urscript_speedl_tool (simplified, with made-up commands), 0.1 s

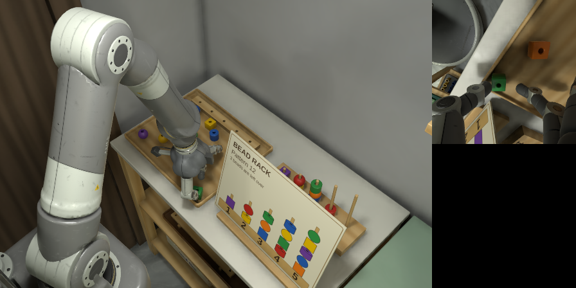R -102 1064 743, 8 100 3, 27 -5 96, 43, tips 0 -34 176, 30 122 159, 0 32 178, -30 124 157. Base. Camera 1116, -4 77 64, 100 5 0

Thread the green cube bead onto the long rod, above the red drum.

speedl(in_tool([0.000, 0.009, 0.010, 0.00, 0.00, 0.00]), a=5)
rq_move(182)
set_thumb([0.000, 0.000, 0.000])
set_index([0.000, 0.000, 0.000])
set_middle([0.000, 0.000, 0.000])
set_ring([0.000, 0.000, 0.000])
set_base([0.000, 0.000, 0.00])
